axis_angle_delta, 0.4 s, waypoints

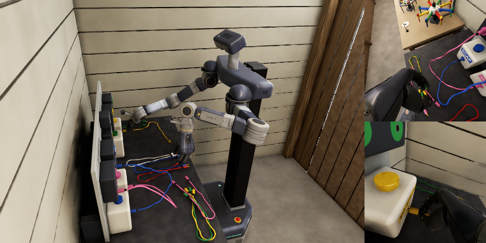R 635 -231 63, 34 -5 -94, -11 -99 1, 2, tips 16 40 123, 24 57 125, 6 57 124, -10 41 57, -22 41 52. L 444 364 257, 29 -36 -89, 12 -90 41, 24, tips 15 -27 124, 24 -66 125, 6 -66 125, -10 -40 66, -21 -39 59. Base. Camera 672 1299 1014, -22 -83 -51, -97 25 2

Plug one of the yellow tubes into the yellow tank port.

right position: 1.2 0.1 0.1; gripper: 0.0; thumb: 0.5 3.7 -2.2; index: -0.5 -1.9 -0.8; middle: -0.1 -2.0 -1.1; ring: 0.0 0.2 -0.2; little: 0.0 0.1 -0.1
left position: -0.1 -0.1 0.0; rotation: 0.98 0.18 -0.01 0.1; thumb: 0.0 -0.1 0.0; index: 0.0 0.1 0.0; middle: 0.0 0.0 0.0; ring: 0.0 0.0 0.0; little: 0.0 0.0 -0.1
base: 0.0 0.0 -0.1
